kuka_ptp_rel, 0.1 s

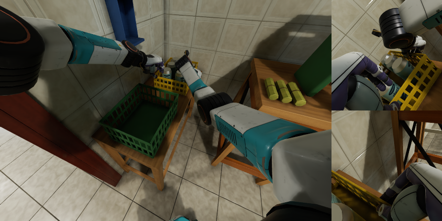R joints 64 15 -7 45 -25 -76 133, 765 -456 82, 67 -18 -72, -46 -86 -22, 0, tips 16 39 122, 21 53 121, 6 54 122, -12 52 119, -28 52 106. L joints 113 -6 -133 52 4 16 110, 714 -199 187, 24 -26 -94, -37 87 -33, 29, tips 15 -25 122, 21 -70 123, 4 -70 123, -12 -70 120, -27 -72 108. Torso joints 226. Camera 169 -29 509, 63 -24 -74, -36 -93 0

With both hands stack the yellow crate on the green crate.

R: PTP_REL {A1 -0.96, A2 0.86, A3 0.37, A4 1.49, A5 1.72, A6 1.39, A7 -3.08}
R: SET_ring({ring_x -0.4, ring_y 2.1, ring_z 0.9})
